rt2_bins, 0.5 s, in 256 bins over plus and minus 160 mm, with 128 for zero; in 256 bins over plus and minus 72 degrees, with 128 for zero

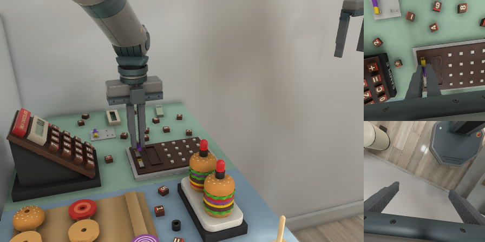R 317 -307 198, 0 0 -100, 0 100 0, 128. L 410 471 52, 0 0 -100, -29 -96 0, 9. Base. Camera -257 807 460, 74 -52 -43, -58 -81 0

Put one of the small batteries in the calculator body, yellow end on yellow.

0 128 128 128 128 128 128 0 131 129 124 126 124 126 254 128 128 128
